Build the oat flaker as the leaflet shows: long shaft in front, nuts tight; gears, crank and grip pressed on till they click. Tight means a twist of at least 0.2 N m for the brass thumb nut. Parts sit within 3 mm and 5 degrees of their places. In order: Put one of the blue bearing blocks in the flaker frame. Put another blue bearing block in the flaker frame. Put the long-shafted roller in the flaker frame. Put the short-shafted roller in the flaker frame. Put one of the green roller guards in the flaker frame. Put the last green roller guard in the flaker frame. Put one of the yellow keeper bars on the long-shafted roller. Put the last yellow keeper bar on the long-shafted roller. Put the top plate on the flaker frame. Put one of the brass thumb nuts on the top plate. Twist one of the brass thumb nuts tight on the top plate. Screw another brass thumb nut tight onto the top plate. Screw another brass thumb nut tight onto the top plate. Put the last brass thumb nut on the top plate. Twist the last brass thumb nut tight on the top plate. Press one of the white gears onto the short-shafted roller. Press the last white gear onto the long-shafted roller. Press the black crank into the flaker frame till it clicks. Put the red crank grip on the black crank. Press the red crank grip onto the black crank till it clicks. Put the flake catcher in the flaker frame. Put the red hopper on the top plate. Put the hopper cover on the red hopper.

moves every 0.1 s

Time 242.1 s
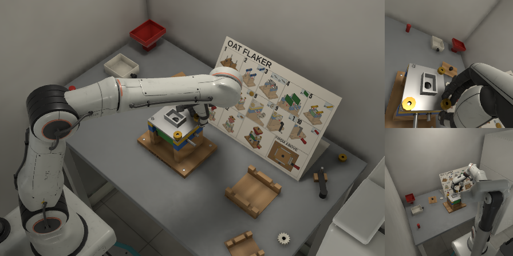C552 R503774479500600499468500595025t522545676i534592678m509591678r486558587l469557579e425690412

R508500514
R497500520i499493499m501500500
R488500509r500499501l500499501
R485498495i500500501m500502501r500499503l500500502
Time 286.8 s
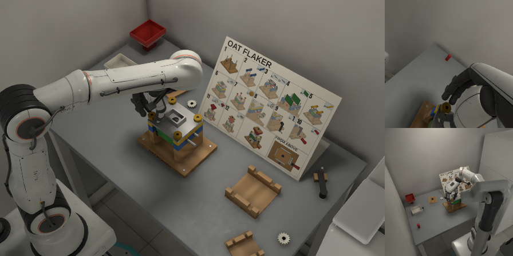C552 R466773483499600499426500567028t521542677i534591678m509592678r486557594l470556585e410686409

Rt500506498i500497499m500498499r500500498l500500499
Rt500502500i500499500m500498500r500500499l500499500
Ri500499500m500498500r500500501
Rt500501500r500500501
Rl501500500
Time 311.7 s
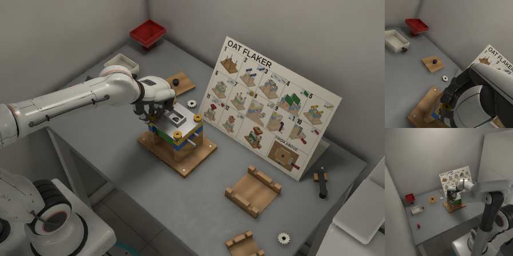C552 R466774482500600499555500584014t523547677i534582678m507582676r485561580l469559572e378690383

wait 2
Rt507527491i497486495m500490496
Rt502509498i499495499m500497499r501500500l499500500
Rt500499500i500501500m500501500
Rt500499500i500501500m500501500
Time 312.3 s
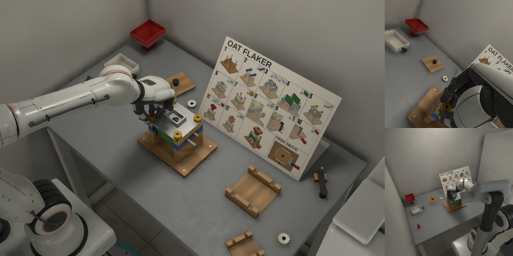C552 R466774482500600499555500583016t522546677i535583678m507583677r486561580l468559572e378690383

Rt501499500i499502500m500502500
Rt501499500i499502500m500502500r499500500l501500500
Rt501496500i500506500m500505500r499499502l501499502
Rt500496499i500506499m501507500r500496504l502498505
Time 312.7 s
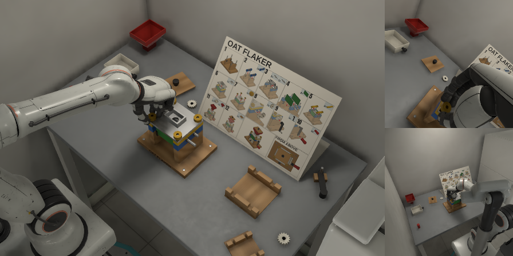C552 R466774483500600499556500583024t523542677i534588678m507587677r486560581l468559573e378690383

Rt499498500i500505500m501505501r500498508l502497507
Rt499500500i499501500m501502501r500499506l501499503
Rt499501500r500500504l501497504
Rr500500503l501498504
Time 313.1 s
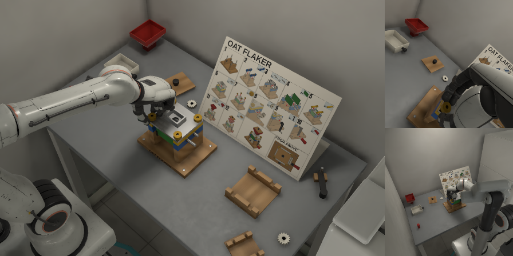C552 R466774483500600499556500583028t522541677i534591678m508591678r486557588l470555580e378690383

Rr500500503
Rr500500503l501500502
Rr500500503l500501502
R501498500r500500503
R501493500500501500500l500501502
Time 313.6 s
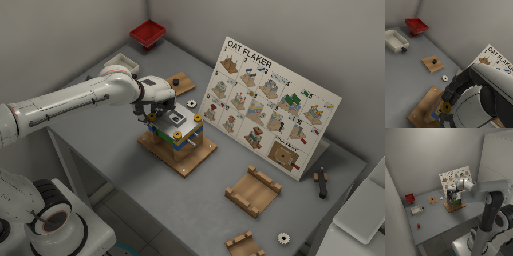C552 R466774483500600499556500583028t522542677i534590678m508591678r486557593l470555584e378690383

R501488500500502500500
R501484500
R501485499
R500491499
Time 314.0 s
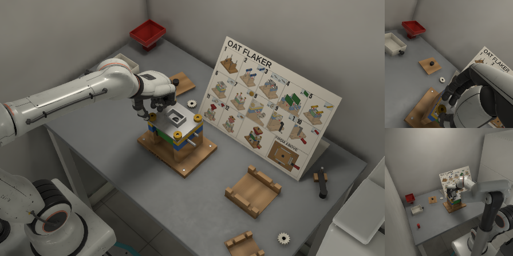C552 R467768483500600499557500582028t522542677i534590678m508591678r486557594l470556585e377690382

hold
R500500500
hold
Ri500501500
Rt500494501i500509502m500495497
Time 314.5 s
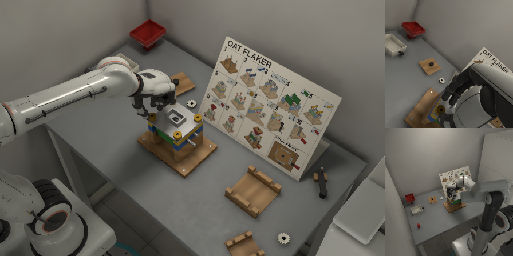C552 R467767483500600499557500582028t522542677i534591678m508591678r486557594l470556585e377690382

Rt499477503i497528504m499479480
Rt499458502i494543502m499471454
Rt500452498i490544497m500482444
Rt501466495i492529494m501496456
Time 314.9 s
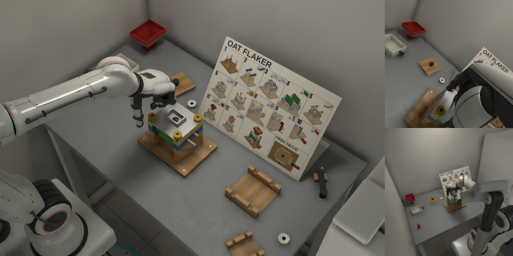C552 R467768483500600499557500582076t521501679i527635680m507562631r486557594l470556585e377690382

Ri494513496m501500477
Rm501499489
hold
hold
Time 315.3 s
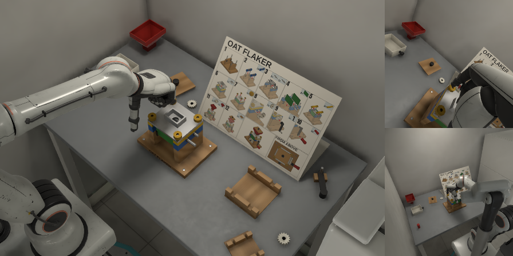C552 R467768483500600499557500582099t522485675i522648676m509562607r486557594l470556585e377690382

hold
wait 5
R509500491500503500500t500510502i500497501
R520500482500506500500t500515502i500491502
R530499472500509500500t500516501i500489501
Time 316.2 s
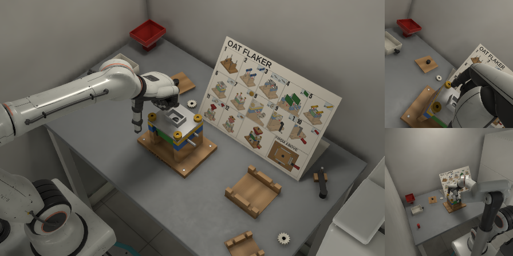C552 R471768479500600499561500579088t522493677i521644678m509562605r486557594l470556585e376690383

R536499467500512500500t500511500i500489500
R540500463500513499500t500510500i500489500
R541500463500513499500t500513500i500487500
R541499462499513499500t500513500i500487500
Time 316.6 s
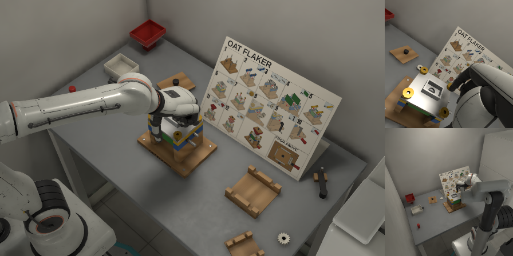C552 R485768466500600500572500569068t522507677i522630678m509562605r486557594l470556585e376689390

R542499462499513499500t500510500i500488500
R541500462499513499500t500508497i500488496
R541500462499513499500t500508491i500488489
R541499462499513499500t500509484i501488482
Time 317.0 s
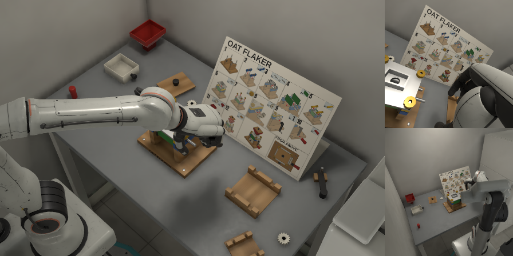C552 R505768448499600501586500552042t522523673i522609673m509562605r486557594l470556585e382687397

R541499463498512499500t500506487i502490483
R542500462498513499500t500504491i501497491
R540501463499513499500t501506492i499502501
R540503463499513499500t501505495i500499500
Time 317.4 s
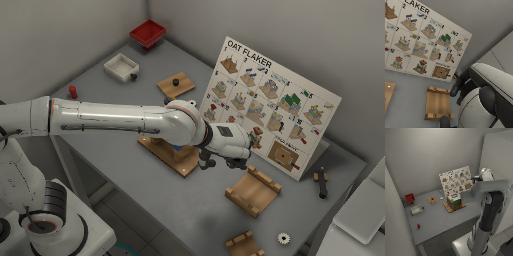C552 R521768434499600501593501537031t522530660i523601657m509562605r486557594l470556585e393685401

R540508464499513499500t502502497
R539517465499514499500t502500499i501497497
R536525467499514499500t500500499
R533530470499513498500
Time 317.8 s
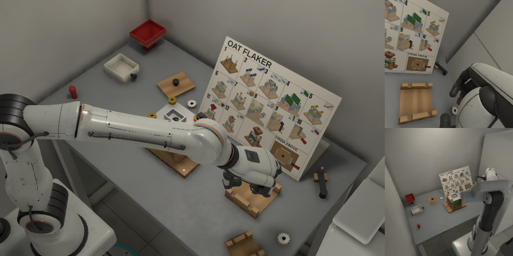C552 R540775417498600501599502515026t524533655i524599656m509562605r486557594l470556585e408686402

R532534471499513498500
R530535473499513498500
R531536473499513498500
R531535473499513498500
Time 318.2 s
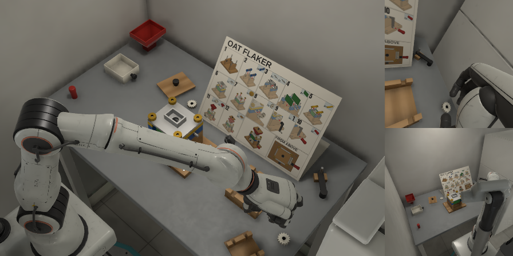C552 R552788406499600501600501498026t524533654i524599656m509562605r486557594l470556585e424689402

R528534474499512499500
R521530481499509499500
R513525489498505498500
R505513496498502498500
